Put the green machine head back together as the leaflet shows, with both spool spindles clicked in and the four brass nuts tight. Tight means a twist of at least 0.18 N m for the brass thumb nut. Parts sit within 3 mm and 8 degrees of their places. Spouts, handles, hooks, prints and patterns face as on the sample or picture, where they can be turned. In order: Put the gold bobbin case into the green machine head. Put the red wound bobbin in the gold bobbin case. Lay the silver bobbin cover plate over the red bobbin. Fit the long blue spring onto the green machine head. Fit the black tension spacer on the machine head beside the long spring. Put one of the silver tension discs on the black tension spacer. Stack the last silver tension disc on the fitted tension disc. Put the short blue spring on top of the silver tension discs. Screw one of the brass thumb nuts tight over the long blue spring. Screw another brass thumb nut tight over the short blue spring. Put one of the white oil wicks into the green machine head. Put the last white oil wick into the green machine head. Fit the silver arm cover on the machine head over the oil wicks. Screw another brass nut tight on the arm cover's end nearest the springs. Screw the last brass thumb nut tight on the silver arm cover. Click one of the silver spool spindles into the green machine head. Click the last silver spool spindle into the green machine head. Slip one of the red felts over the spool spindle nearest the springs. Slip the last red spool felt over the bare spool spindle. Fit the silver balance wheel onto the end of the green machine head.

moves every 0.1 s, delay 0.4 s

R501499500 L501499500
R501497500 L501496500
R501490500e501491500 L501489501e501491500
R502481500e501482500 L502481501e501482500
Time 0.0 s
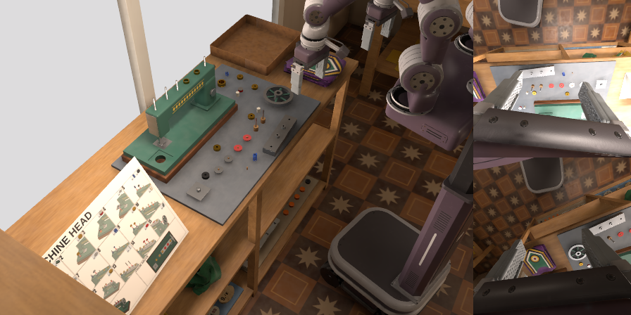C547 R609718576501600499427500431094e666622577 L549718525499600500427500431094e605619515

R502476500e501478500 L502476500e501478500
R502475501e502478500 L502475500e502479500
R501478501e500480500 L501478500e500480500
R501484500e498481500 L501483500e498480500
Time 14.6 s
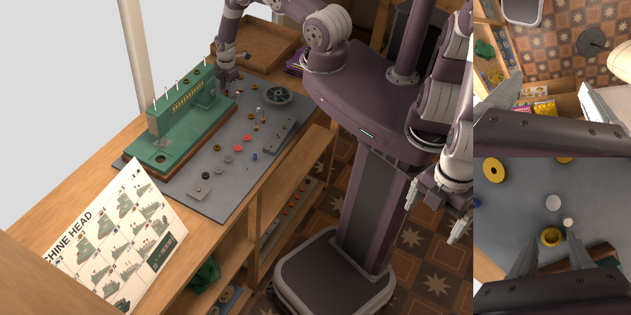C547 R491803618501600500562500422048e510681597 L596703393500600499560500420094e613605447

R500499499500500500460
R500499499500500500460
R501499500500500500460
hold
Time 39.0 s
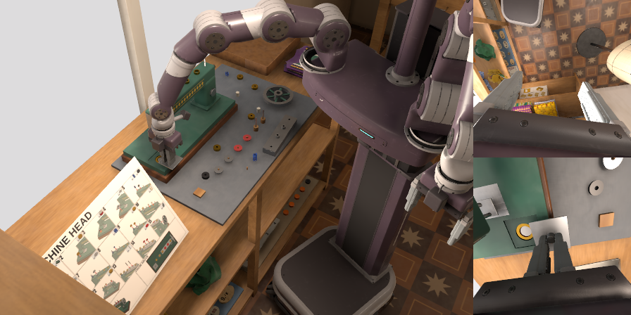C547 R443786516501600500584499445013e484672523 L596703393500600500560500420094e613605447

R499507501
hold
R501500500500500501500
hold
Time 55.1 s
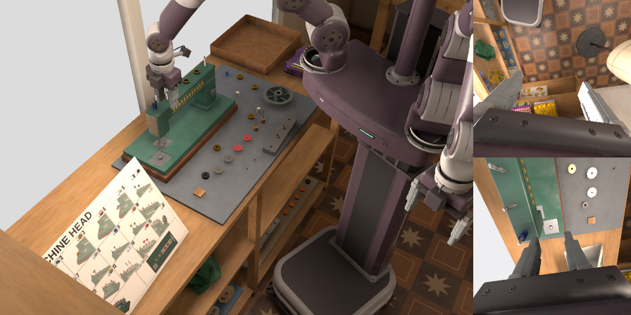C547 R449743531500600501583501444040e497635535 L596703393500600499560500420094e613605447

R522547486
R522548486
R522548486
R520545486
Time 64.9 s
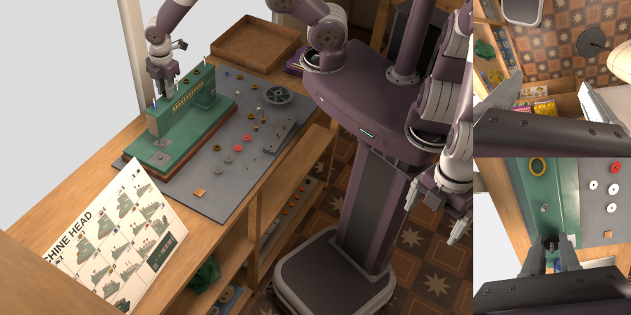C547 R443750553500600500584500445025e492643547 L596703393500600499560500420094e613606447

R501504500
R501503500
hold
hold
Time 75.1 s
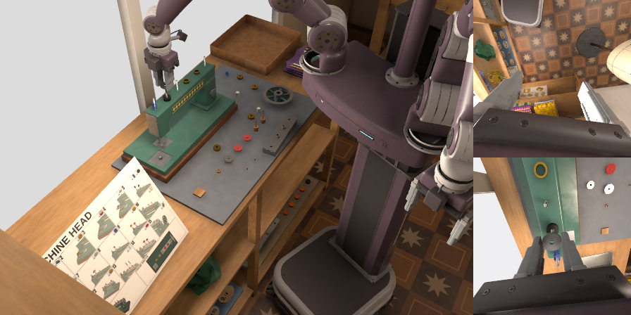C547 R443742553499600500584500445031e496638547 L596703393500600499560500420094e613607448

R502504500
R501505500
R501505500
R501504500
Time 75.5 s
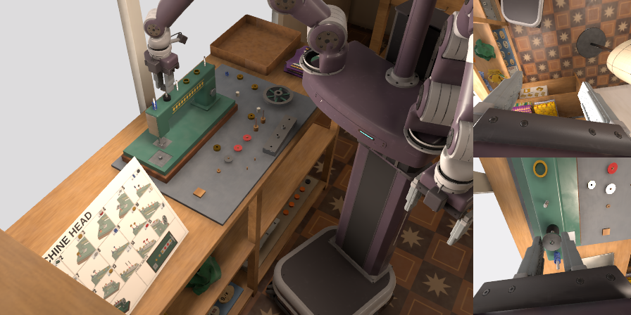C547 R443744553499600500584501445031e495639547 L596703393500600499560500420094e613607448

R501504500
R501504501
R501504501
R501504500
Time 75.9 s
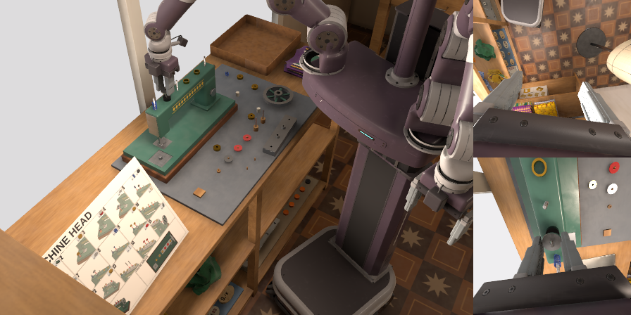C547 R443747553499600500584501445031e494641547 L596703393500600499560500420094e613607448

R501505500
R501504500
R501504500
R501504500
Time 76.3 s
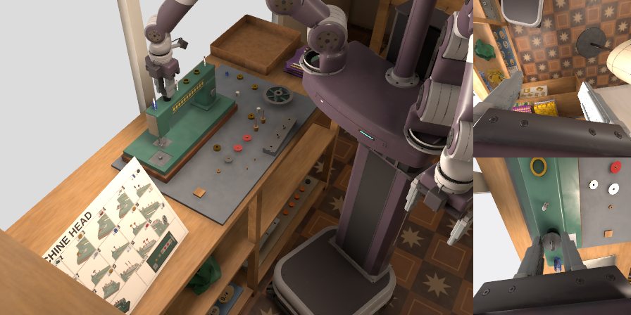C547 R443749553500600500584500445031e493642547 L596703393500600499560500420094e613607448

R501503500
R501502500
hold
hold
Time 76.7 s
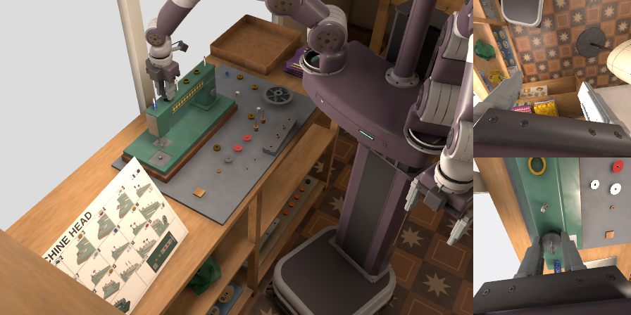C547 R443751553499600500584501445031e492644547 L596703393500600499560500420094e613607448

hold
R501499501500500500511
hold
hold
hold
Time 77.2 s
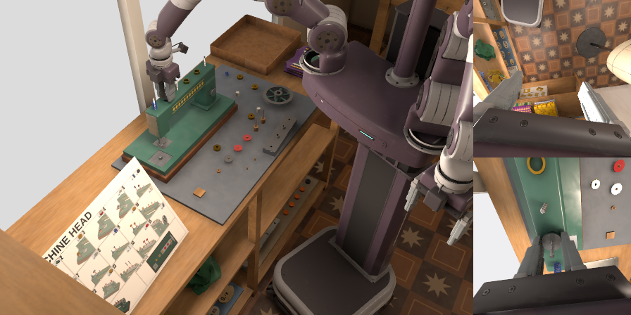C547 R443752553500600500584500445031e492645547 L596703393500600499560500420094e613607448

R502496500
R502492500
R502484500
R502475500
R503472499
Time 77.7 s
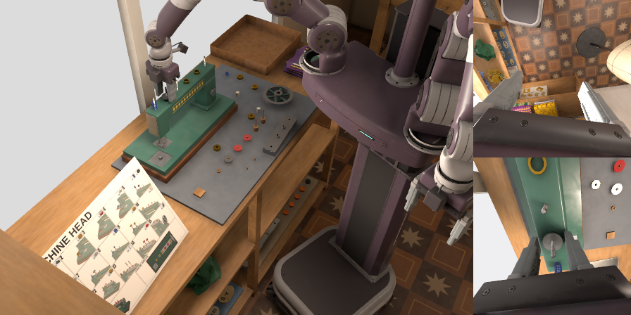C547 R443752553500600500584500445042e492645547 L596703393500600499560500420094e613607448

R506475498
R512482495500500500504
R521490490
R528498486
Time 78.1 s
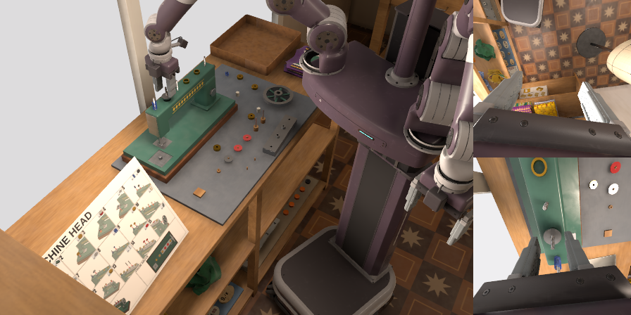C547 R443746553499600500584501445042e494640547 L596703393500600499560500420094e613607448

R533505483
R535517484499500499500
R531529487
R528538490
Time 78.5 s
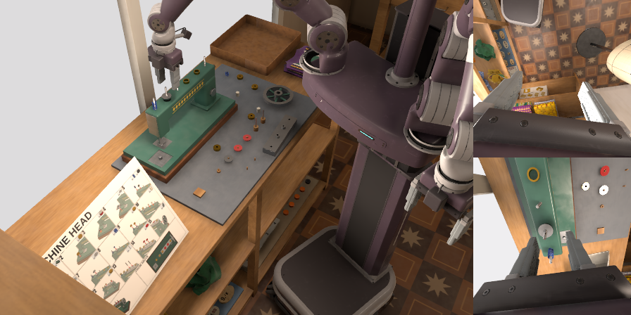C547 R448738551499600500583501445046e499633545 L596703393500600499560500420094e613607448

R527542490
R527543490e484523494
R528544490e482526494 Le500501500
R528544489
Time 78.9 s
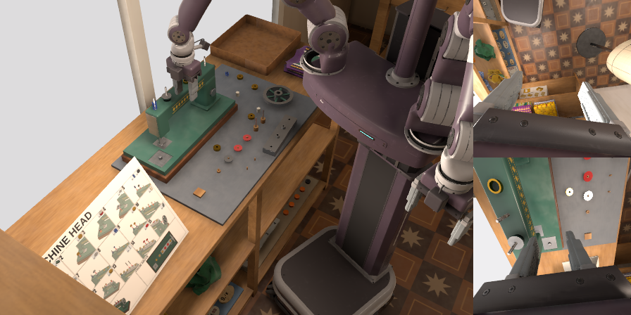C547 R461744545499600500584500445046e502631542 L596703393500600499560500420094e613607448

R528543490
R527541491
R527542490
R524538491
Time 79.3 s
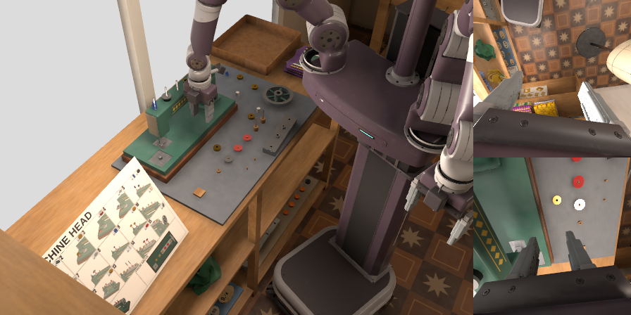C547 R474765540500600500583500445046e495641539 L596703393500600499560500420094e613607448

R520531492
R516522495499500500500
R510513497
R506506499
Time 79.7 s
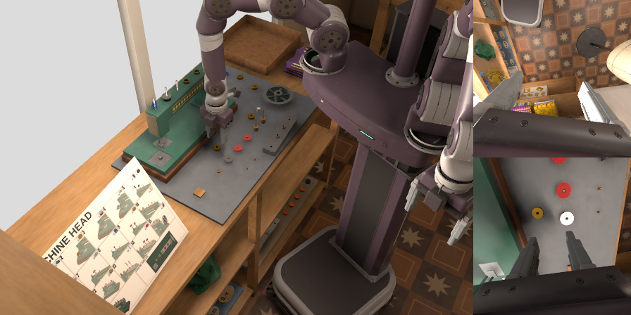C547 R485785535500600500583500445046e489657535 L596703393500600499560500420094e613607448

R503502500
hold
hold
R500502500
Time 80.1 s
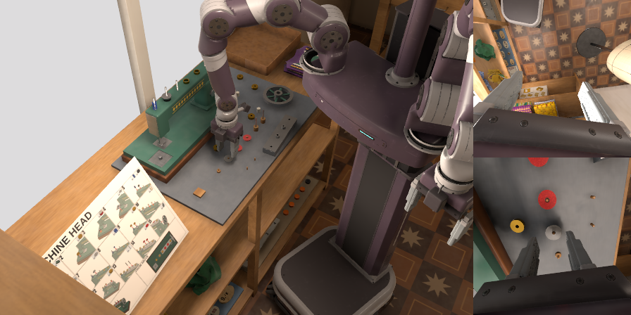C547 R492795532500600500583500445046e488668532 L596703393500600500560500420094e613607448

R500507500
R500512500
R501515500
R500513500500500501500
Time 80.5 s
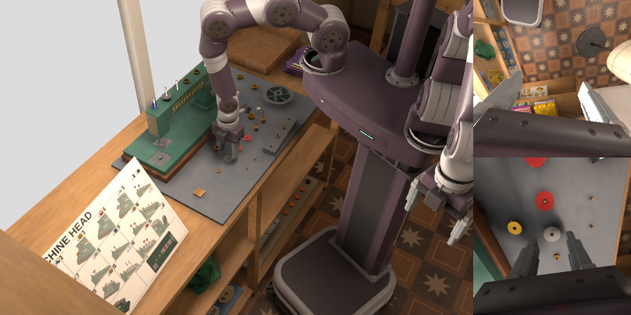C547 R493796532500600500583500445046e487669532 L596703393500600500560500420094e613607448

R500508501
R501503501
hold
R501499500
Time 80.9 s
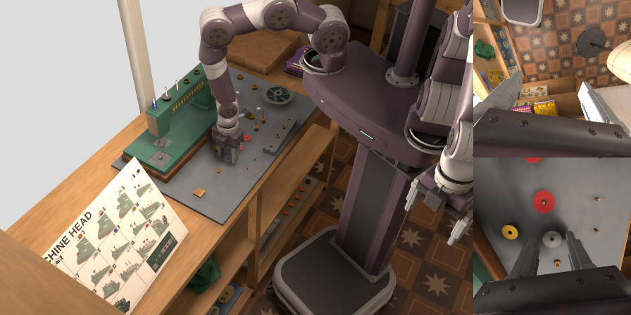C547 R492801532500600500583499445046e487674532 L596703393500600500560500420094e613607448

R501499500500500500460
R501499500500500500460
R501499500500500500460
R501500500500500500490
R501500501500500500490
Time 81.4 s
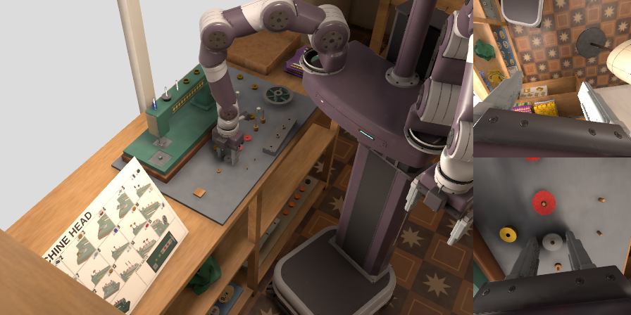C547 R492804532500600500583500445046e487677532 L596703393500600500560500420094e613607448

R501499501500500500490
hold
hold
R500500500
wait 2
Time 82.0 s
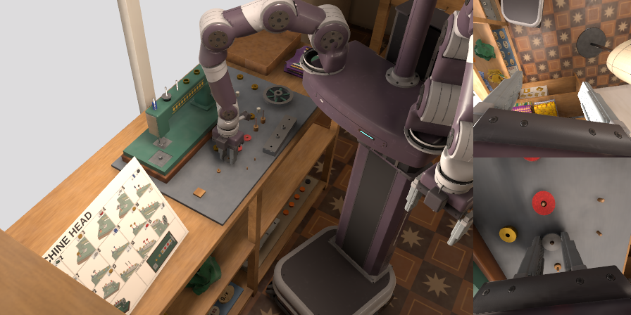C547 R492804532500600500583500445031e487677532 L596703393500600500560500420094e613607448

R501495500
R500489500
R498479501
R494471503
R486464506
R478458508
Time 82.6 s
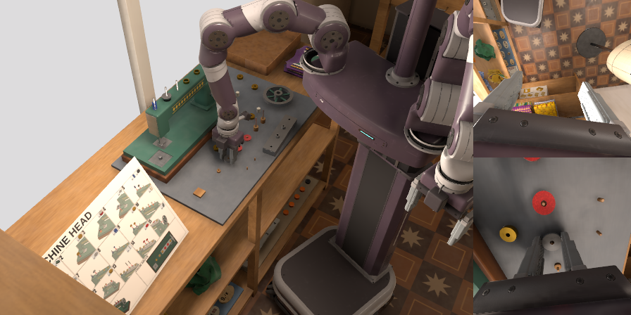C547 R492803532500600500583500445031e487676532 L596703393500600500560500420094e613607448

R475455508
R473454509501500500500
R473454509
R473454509
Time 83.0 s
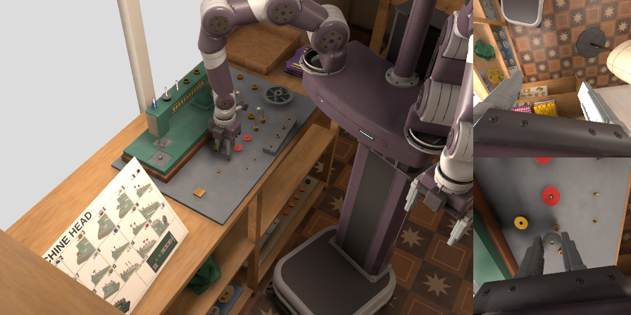C547 R488791533499600500583500445031e488664533 L596703393500600500560500420094e613607448

R473453509
R473453509
R473454509
R473455509
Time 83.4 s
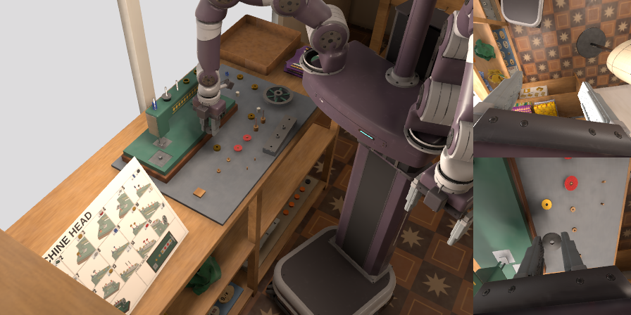C547 R477772537499600500583501445031e493646537 L596703393500600500560500420094e613607448

R472459510
R470466512
R467478514
R467489515
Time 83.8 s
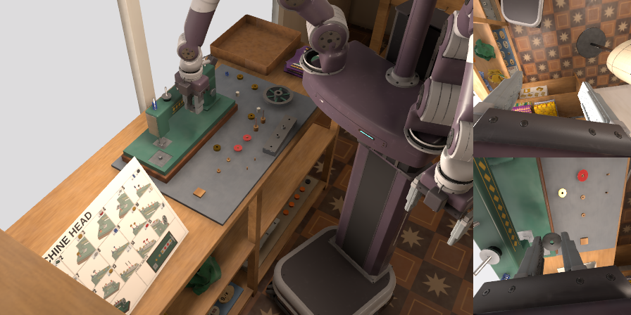C547 R464752541499600500584501445031e499633540 L596703393500600500560500420094e613607448

R473498513
R481503510
R491506505
R499508502
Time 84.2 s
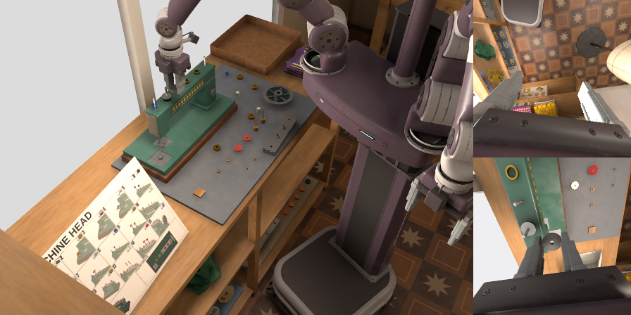C547 R453738545500600500584500445031e500631542 L596703393500600500560500420094e613607448

hold
hold
R501499500
hold
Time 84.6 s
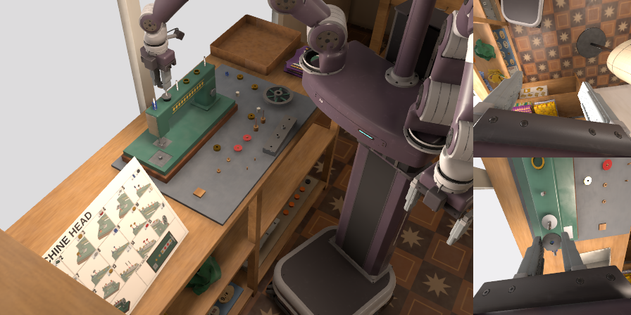C547 R442739550500600500584500445031e496637545 L596703393500600499560500420094e613607448

hold
hold
hold
hold
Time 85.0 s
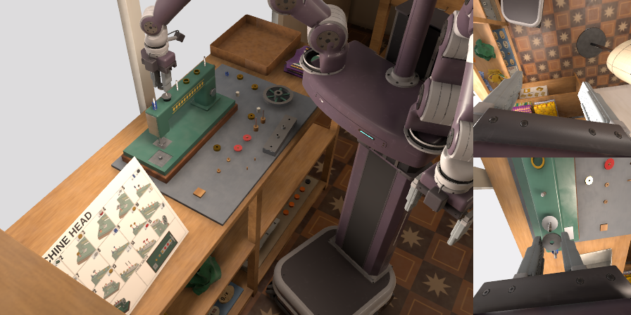C547 R442740550500600500584500445031e495638545 L596703393500600499560500420094e613607448

R502499499
R503498499
hold
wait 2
R501499501
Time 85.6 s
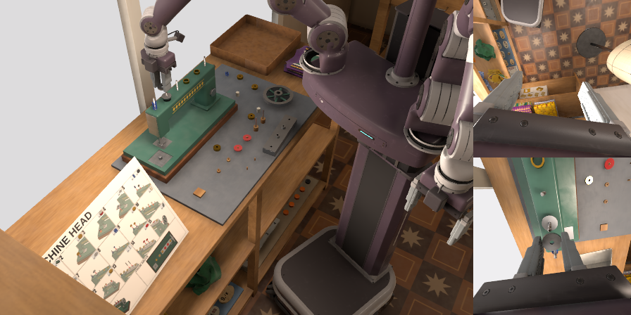C547 R442740550500600500584500445031e495638545 L596703393500600499560500420094e613607448

R501500502
R502500503
R503500504501501500500
R504500505
R504500505
R503500505
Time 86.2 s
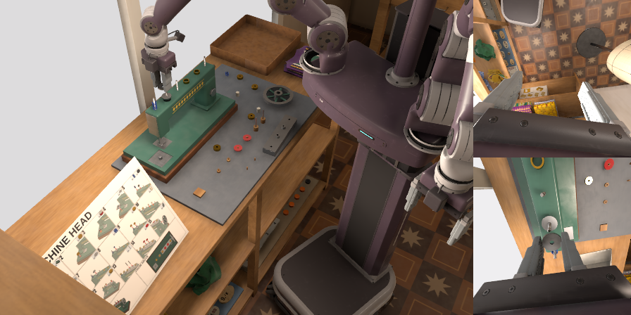C547 R442740550500600500584500445031e495637545 L596703393500600499560500420094e613607448

R502499504
R502500503
R502501502
R502503501
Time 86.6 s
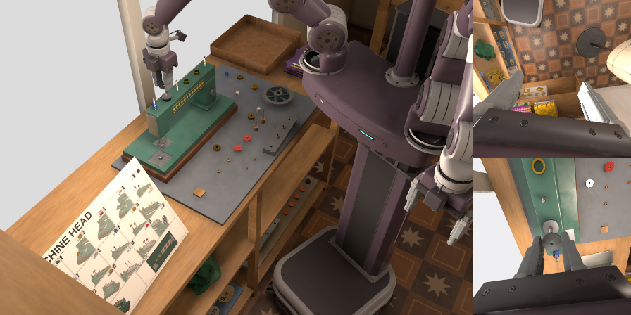C547 R443741552500600501583500444031e495637546 L596703393500600499560500420094e613607448

R502504500
R501504500
R501504500
R502504500
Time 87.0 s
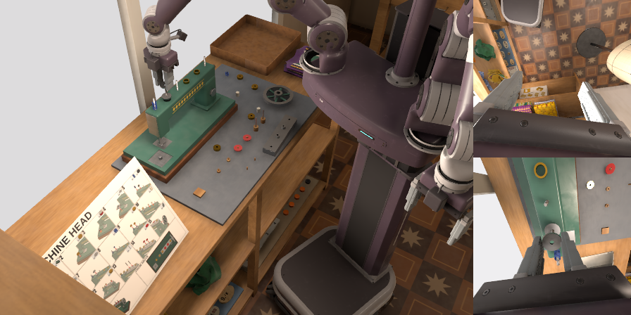C547 R443741553500600501583500444031e495638546 L596703393500600499560500420094e613607448

R502504500
R501504500
R501504500
R501505500
